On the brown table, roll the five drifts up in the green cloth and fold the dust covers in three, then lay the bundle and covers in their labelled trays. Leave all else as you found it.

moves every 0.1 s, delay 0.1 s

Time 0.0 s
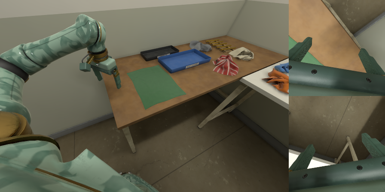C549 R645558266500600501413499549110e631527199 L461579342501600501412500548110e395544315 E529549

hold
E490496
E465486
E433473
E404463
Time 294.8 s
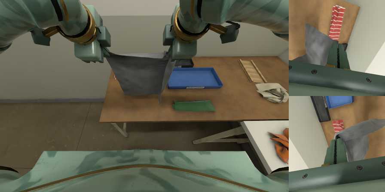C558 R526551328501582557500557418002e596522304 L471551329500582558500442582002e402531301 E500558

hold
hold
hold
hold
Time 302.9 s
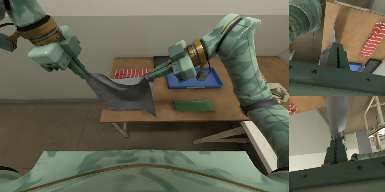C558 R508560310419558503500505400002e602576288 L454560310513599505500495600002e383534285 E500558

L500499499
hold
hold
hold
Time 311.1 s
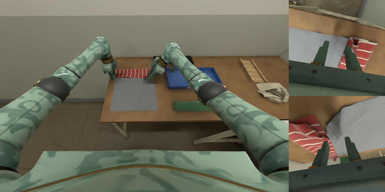C558 R510621368449586500500500400037e566575301 L451621368500600501500499600037e421569301 E500558

R509499469500500482500 L504499469
R509502468500499482500 L505502467
R508504468499499484500 L505505466
R508506468499500486500 L504507467
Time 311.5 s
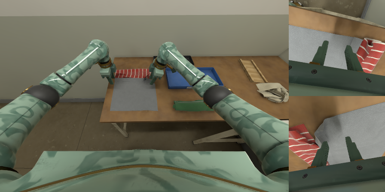C558 R514619355473596501500501400040e573578298 L452619355500600501500499600040e411573295 E500558

R507509468499500488500 L504511468
R506512469499500490503 L505513469499500500503
R505512473499500491500e504508493 L504512473
R504510477500499493500 L502510477
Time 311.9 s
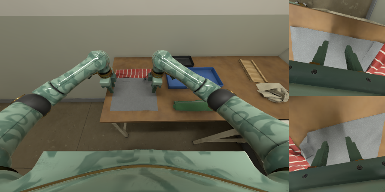C558 R517623341491600501499501400043e577580296 L454624341500600500500500600043e404577288 E500558

R502507484500499495500 L502507484500500500500
R502504490499500497500 L501504490
R501501495
hold
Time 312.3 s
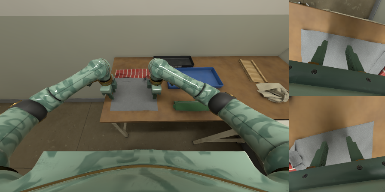C558 R518627334499600500500500400043e578582294 L455627334500600501500499600043e401579284 E500558

R500500500 L500500499
hold
hold
hold
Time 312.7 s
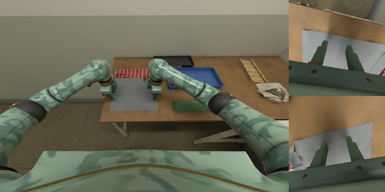C558 R518627334499600500500500400043e578582294 L455627334500600500500500600043e401579284 E500558

R500501499 L501501500
R500503499500500499500 L501503500
R500507499 L500507500
R501510500 L500510500
R501512500 L501511501
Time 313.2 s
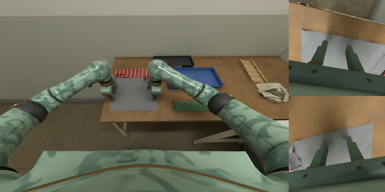C558 R518629334500600500500500400043e577583294 L455629334500600500500500600043e402580284 E500558

R500511499 L501510501e505508495
R500508499 L500508500
R500504499 L500504500
L500502500
